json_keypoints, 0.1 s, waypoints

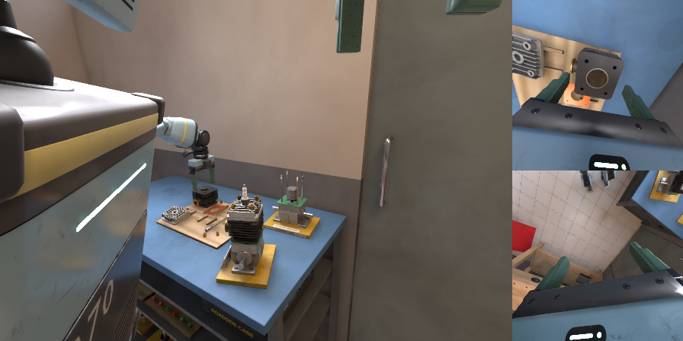R 358 -75 533, 0 0 -100, 0 100 0, 110. L 135 834 109, 0 0 -100, 69 73 0, 96. Base. Camera 236 -255 489, 12 95 -30, 99 -14 -4
{"right": {"points": [358.0, -74.7, 653.4, 357.9, -139.6, 533.3, 357.9, -9.6, 533.5]}, "left": {"points": [135.3, 834.3, 228.6, 175.3, 876.6, 108.6, 95.4, 792.0, 108.6]}, "base": [0.0, 0.0, 0.000]}

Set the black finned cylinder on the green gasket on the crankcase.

{"right": {"points": [357.6, -74.9, 653.4, 357.8, -139.7, 533.4, 357.8, -9.7, 533.5]}, "left": {"points": [135.7, 833.7, 225.8, 174.7, 876.6, 105.7, 96.3, 790.7, 105.9]}, "base": [-0.1, 0.0, 0.000]}
